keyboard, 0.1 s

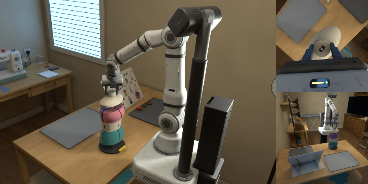R -132 596 1271, -8 93 35, 98 1 20, 50. Base. Camera 977, 2 42 91, 100 -4 0

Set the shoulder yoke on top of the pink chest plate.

> f9 x6
